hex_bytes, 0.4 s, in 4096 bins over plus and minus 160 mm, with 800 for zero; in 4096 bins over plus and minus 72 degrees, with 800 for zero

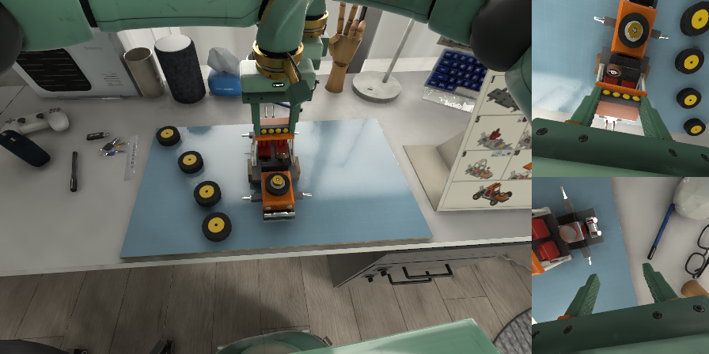R 77 326 476, 0 100 0, -6 0 100, 65. L 17 310 327, 0 100 0, -100 0 -6, 55. Base. Head -9 56. Camera 457, 0 83 56, 100 0 0

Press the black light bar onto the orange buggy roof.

80080080080080080068A7F98007F480080080052A800800800800800
